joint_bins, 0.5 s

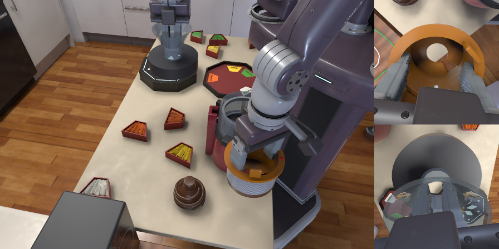R joints 13 6 21 117 0 37 -62, 360 -258 305, -1 0 -100, 76 -66 -1, 18. L joints -12 23 21 108 1 29 -88, 409 113 234, -1 -1 -100, -99 16 1, 73. Torso joints 780. Base. Camera 709 297 678, -40 -56 -72, -81 58 0

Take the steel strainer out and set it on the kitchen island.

128 128 128 128 128 128 128 60 129 183 151 98 129 79 126 209 128 128 128 128
